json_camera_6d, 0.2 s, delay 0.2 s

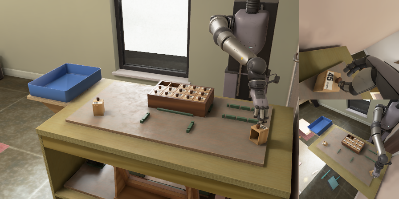R 416 75 1139, 3 88 47, -6 47 -88, 21, tips 13 23 104, 20 56 105, 5 56 105, -8 34 55. Base. Camera 721, -3 -89 -46
{"arm": {"position": [0.416, 0.075, 1.139], "rotation": [0.998, 0.002, -0.064, -0.058, 0.469, -0.881], "gripper": 0.021, "thumb": [0.013, 0.023, 0.104], "index": [0.020, 0.056, 0.105], "middle": [0.005, 0.056, 0.105], "ring": [-0.008, 0.034, 0.055]}, "base": [0.000, 0.000, 0.000]}

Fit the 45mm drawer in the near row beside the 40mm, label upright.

{"arm": {"position": [0.415, 0.084, 1.144], "rotation": [0.998, 0.002, -0.067, -0.060, 0.467, -0.882], "gripper": 0.021, "thumb": [0.012, 0.023, 0.104], "index": [0.020, 0.055, 0.105], "middle": [0.005, 0.056, 0.105], "ring": [-0.008, 0.034, 0.055]}, "base": [0.000, 0.000, 0.000]}
